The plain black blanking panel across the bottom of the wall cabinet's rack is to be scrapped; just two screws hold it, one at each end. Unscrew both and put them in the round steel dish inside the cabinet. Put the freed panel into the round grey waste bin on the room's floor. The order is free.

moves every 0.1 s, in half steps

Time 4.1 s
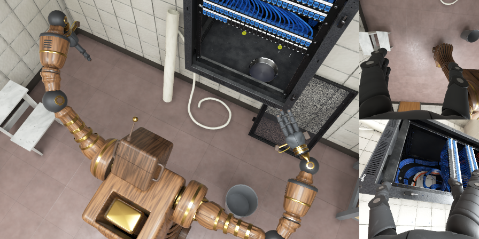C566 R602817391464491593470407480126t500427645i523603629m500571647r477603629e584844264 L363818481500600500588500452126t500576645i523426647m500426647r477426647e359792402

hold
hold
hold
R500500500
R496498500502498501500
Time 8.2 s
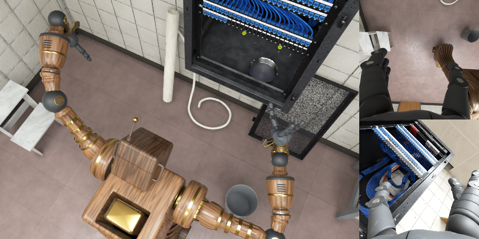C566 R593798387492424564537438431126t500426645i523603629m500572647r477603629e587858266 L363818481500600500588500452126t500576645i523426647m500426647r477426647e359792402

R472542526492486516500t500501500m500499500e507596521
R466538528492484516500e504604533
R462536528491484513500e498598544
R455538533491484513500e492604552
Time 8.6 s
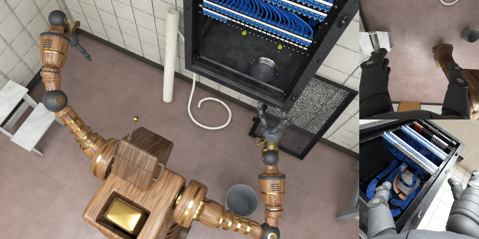C566 R586807395493427568552439440126t500427645i523603629m500571647r477603629e587880274 L363818481499600500588500452126t500576645i523426647m500426647r477426647e359792402

R447534536491482513500e486612569
R451528532490484511500t500501500m500499500 L497498496
R475520523492492507500 L503500504
R494512517496496504500 L506500505
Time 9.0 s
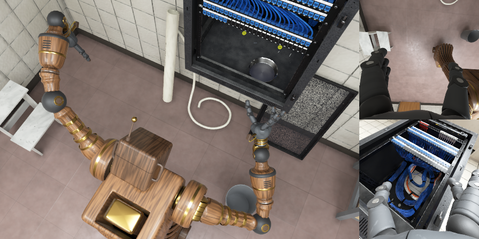C566 R578812401492431572562440449124t500428645i523603629m500570647r477603629e584900287 L363818481500600500588500452126t500576645i523426647m500426647r477426647e359792402

R496510512496498503500
R493508510496498503500 L500498496
R489506513496496503500 L496498496
R492506516496496504500 L496500500
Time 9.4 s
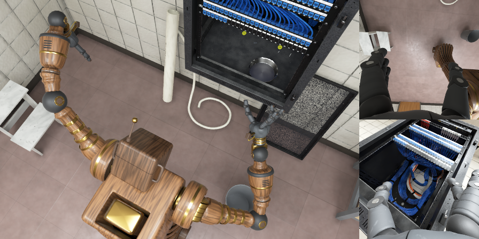C566 R576814403492432573564440452123t500428645i523603629m500570647r477603629e581905292 L363818481500600500588500452126t500576645i523426647m500426647r477426647e359792402

R493510519496496503500
R492510516496496503500
R492508512496496503500
R483510525494494508500 L499498497
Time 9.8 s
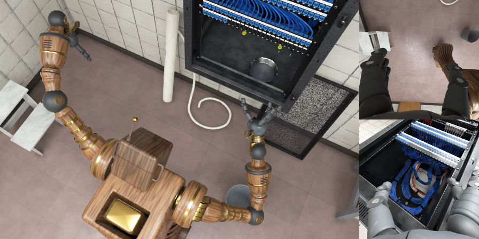C566 R574817408492434575567441456123t500428645i523603629m500570647r477603629e579910298 L363818481500600500588500452126t500576645i523426647m500426647r477426647e359792402

R465516548488488514500
R452516566483484516500
R444508573482484514500
R449500573479486510500 L497500501
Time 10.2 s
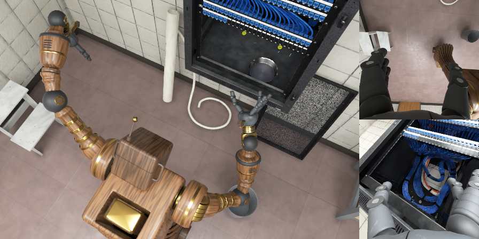C566 R564820423490443581578445471124t500428645i523603629m500570647r477603629e566923323 L363818481500600500588500452126t500576645i523426647m500426647r477426647e359792402

R457498574476488508500t500501500 L497498496
R463500575474490507500t500503501i500499501m500496501r500499501
R467502580472492506500t500507502i500497503m500490503r500497503
R470506583468492506500t500502501i500499500m500496501r500499500 L500500500
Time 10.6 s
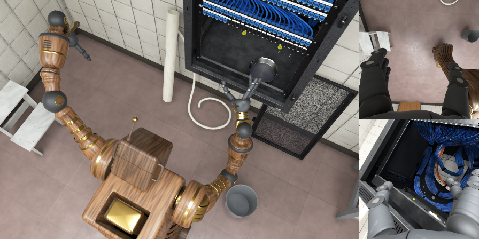C566 R556820441487459590583446487115t500432646i523601630m500565648r477601630e552921349 L363818481500600500588500452126t500576645i523426647m500426647r477426647e359792402

R469510581466494506500t500499499i500501499m500502499r500501499
R465514576464494505500
R461516574464494505500t500498499i500504496r500504496
R454518571462494504500i500503497r500503497
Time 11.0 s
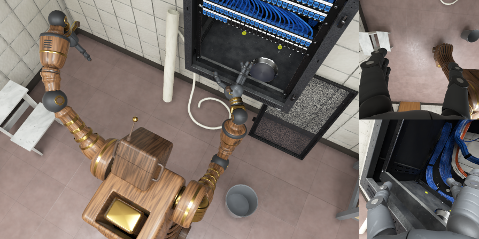C566 R548824458484484597585448506120t500430645i523601631m500568647r477601631e540912367 L363818481499600500588500452126t500576645i523426647m500426647r477426647e359792402

R450522569459494502500
R443524566457494501500i500502498r500502498
R438526558455496500500
R438526545456496498500
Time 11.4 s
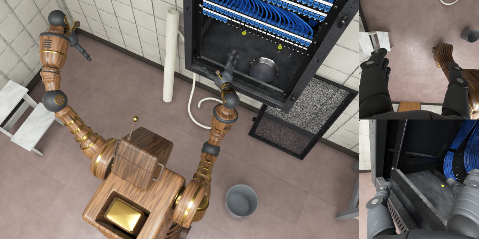C566 R534831472479516596585454526121t500430645i523600632m500568647r477600632e528899380 L363818482499600500588500452126t500576645i523426647m500426647r477426647e359793402

R438522530459496498500 L498498495
R451514518468496497500 L499496493
R474510516479498498500 L504498500
R493510514487500498500
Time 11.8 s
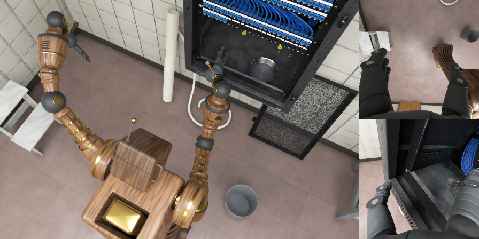C566 R525835476477536591583459537121t500430645i523600632m500568647r477600632e520889386 L362818480500600500588500452126t500576645i523426647m500426647r477426647e359792402

R503506508
hold
L499498497
L496498496
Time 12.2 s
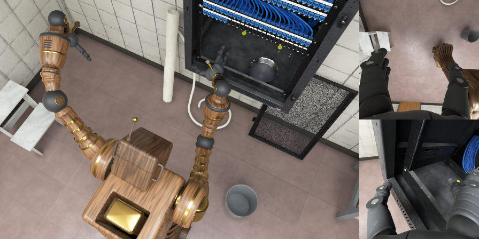C566 R525835477478538590583460538121t500430645i523600632m500568647r477600632e520888387 L363818481500600500588500452126t500576645i523426647m500426647r477426647e359792402

R498498499500500500500
R503500504 L500500500
R506496514
R511494523
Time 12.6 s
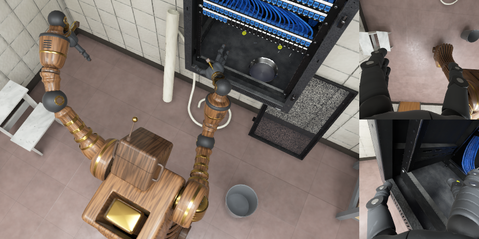C566 R526835479478538590583460538121t500430645i523600632m500568647r477600632e521887387 L363818481500600500588500452126t500576645i523426647m500426647r477426647e359792402

R511494528 L501498498
R508494524
R505494513
hold
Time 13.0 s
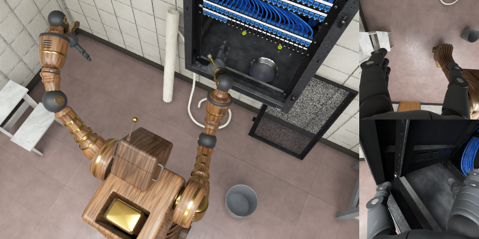C566 R528834484478538590583460538121t500430645i523600632m500568647r477600632e523883388 L363818481500600500588500452126t500576645i523426647m500426647r477426647e359792402

hold
hold
hold
R503504513
R507506526
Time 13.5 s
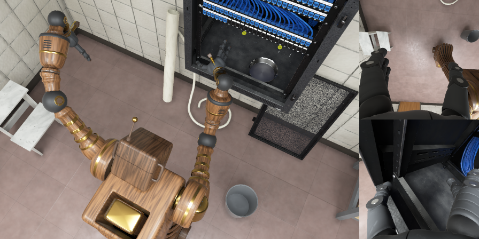C566 R528835486478538590583460538121t500430645i523600632m500568647r477600632e523883388 L363818481500600500588500452126t500576645i523426647m500426647r477426647e359792402

R508498529
R508490524
R506486519t500501500
R504484520t500505502
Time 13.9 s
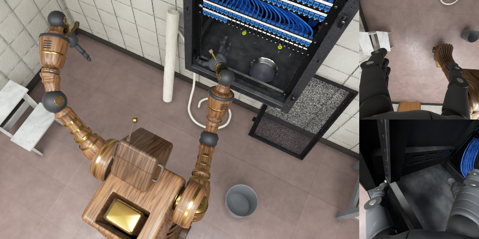C566 R529833490477539589583459539126t500422642i523600632m500568647r477600632e525879388 L363818481500600500588500452126t500576645i523426647m500426647r477426647e359792402

R501480521t500509503
R497478519t500513505
R495478515t500518506
R493478510t500523508
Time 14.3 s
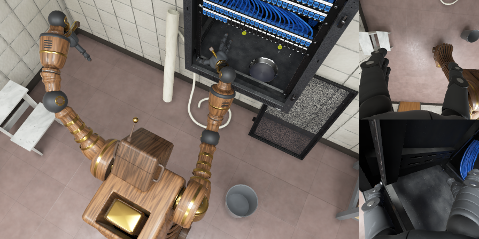C566 R530833492476540589581458541126t500415639i523600632m500568647r477600632e526875389 L363817481499600500588500452126t500576645i523426647m500426647r477426647e359792402

Rt500526509
Rt500529509
Rt500532510
R496478509t500534510
Rt500536510
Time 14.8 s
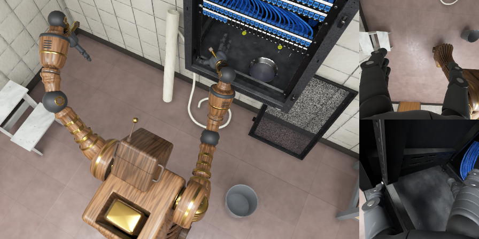C566 R530832492476540588580457542126t500417640i523600632m500568647r477600632e526875389 L363817481499600500588500452126t500576645i523426647m500426647r477426647e359792402

R497478510t500539509
R500478509t500541509
R502476510t500543509
Rt500544508
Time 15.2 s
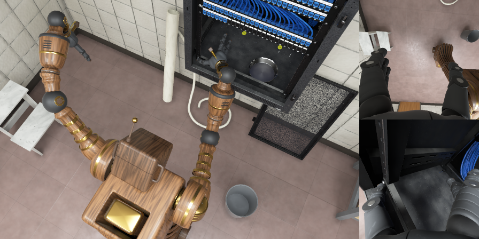C566 R529833491475540588580457542126t500420641i523600632m500568647r477600632e526875389 L363817480500600500588500452126t500576645i523426647m500426647r477426647e359792402

R504474511t500545508
R505474509t500545508
R506474510t500545507i500504496r500504496
R506472510t500546507
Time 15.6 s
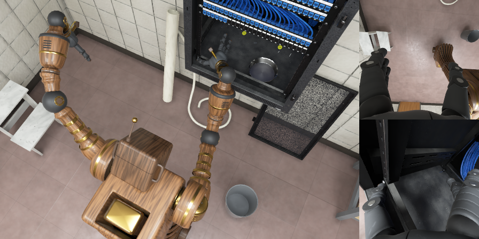C566 R529832491475540588579456542126t500420641i523600632m500568647r477600632e526875389 L363818481500600500588500452126t500576645i523426647m500426647r477426647e359792402

R509472509i500503497r500503497
Rt500546506
R509472509
R508472511t500546506i500503498r500503498
